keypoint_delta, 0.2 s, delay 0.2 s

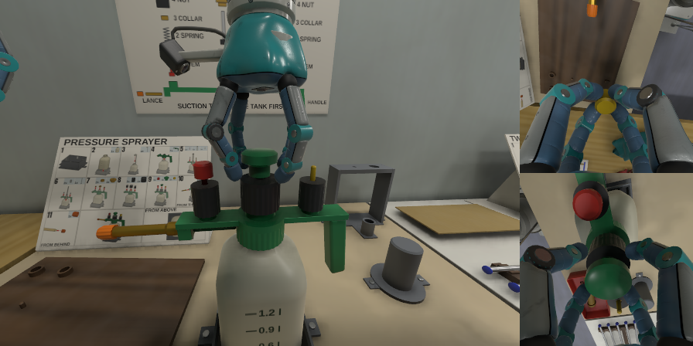R 2 50 193, 0 100 -1, 79 0 61, 51, tips 0 -32 123, 33 0 123, 0 33 123, -32 0 123. L -240 -11 140, 0 100 -1, 85 0 -53, 13, tips 0 12 123, 13 0 122, 0 -15 123, -14 0 122. Base. Head -2 17. Camera 321, 0 30 96, 100 0 0

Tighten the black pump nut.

R500500501557499467443500531t500501499i500500500m500500500r500500500 L500500500489500508512500493t499485492i483496490m495523486r522496487 B500500500 E500500
